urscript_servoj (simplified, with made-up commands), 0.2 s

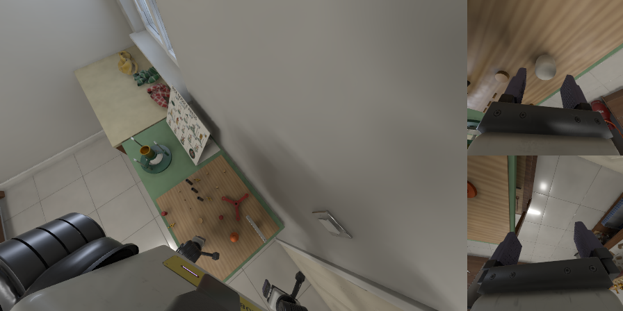R joints -58 15 -6 137 3 -78 15, 50 -250 203, 0 0 -100, 0 -100 0, 94. L joints -52 -3 -17 110 -17 -61 -70, 17 121 83, 0 0 -100, -100 -6 0, 62. Torso joints 617. Base. Head 27 68. Camera 211 26 961, 33 17 -93, 46 -89 0
right: servoj([-1.0117, 0.2684, -0.1008, 2.3866, 0.0538, -1.3547, 0.2700])
right: rq_move(0)
left: servoj([-0.9115, -0.0495, -0.2896, 1.9221, -0.2998, -1.0585, -1.2148])
left: rq_move(87)
set_torso([0.617])
set_base([0.000, 0.000, 0.0000])
set_head([0.4756, 1.1861])

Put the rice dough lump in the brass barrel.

left: servoj([-0.8934, -0.0500, -0.2818, 1.8790, -0.2948, -1.0325, -1.2030])
